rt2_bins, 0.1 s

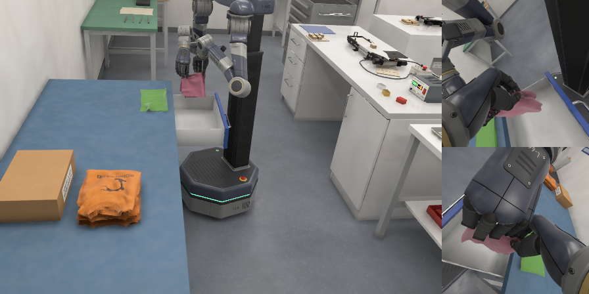R 251 -27 908, 0 -1 -100, 42 91 0, 0, tips 17 46 122, 23 58 126, 4 54 125, -13 49 122, -27 51 109. L 164 13 922, 0 1 -100, 30 96 1, 0, tips 16 -45 121, 20 -59 125, 4 -57 125, -13 -53 122, -28 -55 109. Base. Camera 1090 1897 1727, -43 -74 -52, -89 46 7

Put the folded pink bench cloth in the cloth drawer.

0 127 128 128 128 128 128 255 128 128 128 128 128 128 128 128 128 128 128 128 128 128 128 127 128 128 128 128 128 255 128 128 128 128 128 128 128 128 128 128 128 128 128 128 128 128 128 128
